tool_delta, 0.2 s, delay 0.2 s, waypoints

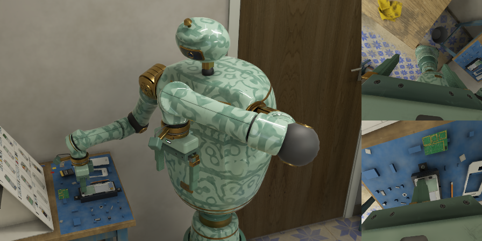R -382 1025 1439, 0 100 1, -31 -1 95, 0. L -15 638 952, 0 100 0, -69 0 72, 110. Base. Camera 1074, 0 45 89, 100 1 0

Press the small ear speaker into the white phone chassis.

R500500512501499499500 L501500500500500500500 B500500500
